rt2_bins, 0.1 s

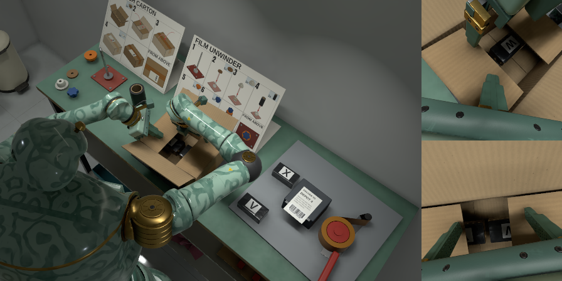R 514 -217 117, 25 -10 -96, -32 -95 2, 110. L 473 -103 122, 13 -60 -79, -98 -21 0, 0. Base. Camera -283 -457 1312, 54 12 -83, 22 -97 1

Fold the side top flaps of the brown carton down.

0 128 128 128 128 128 128 0 118 132 140 128 128 125 254 128 128 128
